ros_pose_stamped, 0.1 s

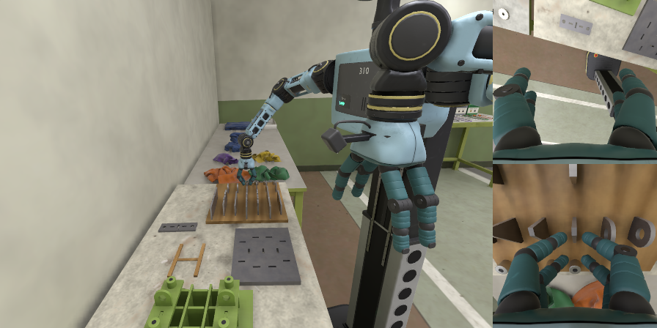R 332 -511 50, 0 0 -100, 97 -24 0, 18, tips 19 -18 131, 19 17 131, -19 17 131, -19 -17 131. L 343 380 392, 0 0 -100, 0 -100 0, 112, tips 19 66 131, 19 -66 131, -19 -66 131, -19 66 131. Base. Camera 587 637 583, -20 -92 -35, -97 23 -3
right_pose: {position: {x: 0.3320, y: -0.5106, z: 0.0502}, orientation: {x: -0.788, y: -0.615, z: 0.002, w: 0.002}}
right_gripper: {position: 0.0184}
right_thumb: {thumb_x: 0.0186, thumb_y: -0.0176, thumb_z: 0.1313}
right_index: {index_x: 0.0186, index_y: 0.0170, index_z: 0.1312}
right_middle: {middle_x: -0.0186, middle_y: 0.0170, middle_z: 0.1312}
right_ring: {ring_x: -0.0186, ring_y: -0.0170, ring_z: 0.1312}
left_pose: {position: {x: 0.3428, y: 0.3803, z: 0.3921}, orientation: {x: -1.000, y: 0.000, z: 0.000, w: 0.000}}
left_gripper: {position: 0.1117}
left_thumb: {thumb_x: 0.0186, thumb_y: 0.0661, thumb_z: 0.1310}
left_index: {index_x: 0.0186, index_y: -0.0661, index_z: 0.1310}
left_middle: {middle_x: -0.0186, middle_y: -0.0661, middle_z: 0.1310}
left_ring: {ring_x: -0.0186, ring_y: 0.0661, ring_z: 0.1310}
base: {forward: 0.0000, left: 0.0000, turn_left: 0.000}

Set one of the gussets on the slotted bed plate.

right_pose: {position: {x: 0.3316, y: -0.5117, z: 0.0337}, orientation: {x: -0.788, y: -0.616, z: 0.001, w: -0.001}}
right_gripper: {position: 0.0189}
right_thumb: {thumb_x: 0.0186, thumb_y: -0.0178, thumb_z: 0.1314}
right_index: {index_x: 0.0186, index_y: 0.0173, index_z: 0.1313}
right_middle: {middle_x: -0.0186, middle_y: 0.0174, middle_z: 0.1313}
right_ring: {ring_x: -0.0186, ring_y: -0.0173, ring_z: 0.1313}
left_pose: {position: {x: 0.3426, y: 0.3804, z: 0.3920}, orientation: {x: -1.000, y: 0.000, z: 0.000, w: 0.000}}
